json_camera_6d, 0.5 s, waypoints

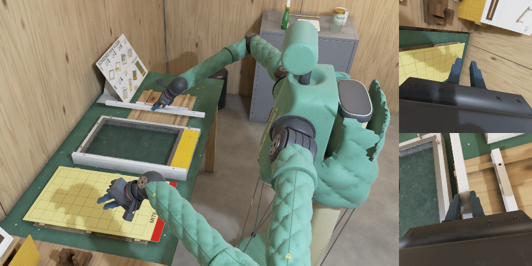R -245 -141 2017, -67 49 56, 20 -61 77, 21. L -312 230 1213, -81 34 47, -55 -72 -42, 20. Base. Camera 1244, 2 -78 -62
{"right": {"position": [-0.245, -0.141, 2.017], "rotation": [-0.716, -0.626, -0.309, 0.197, -0.606, 0.771], "gripper": 0.021}, "left": {"position": [-0.312, 0.230, 1.213], "rotation": [-0.193, 0.606, -0.772, -0.552, -0.718, -0.425], "gripper": 0.020}, "base": [0.000, 0.000, 0.000]}

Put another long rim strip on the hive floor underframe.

{"right": {"position": [-0.269, -0.088, 1.977], "rotation": [-0.716, -0.626, -0.310, 0.196, -0.606, 0.771], "gripper": 0.010}, "left": {"position": [-0.313, 0.231, 1.213], "rotation": [-0.193, 0.606, -0.772, -0.552, -0.717, -0.425], "gripper": 0.020}, "base": [0.000, 0.000, -0.001]}
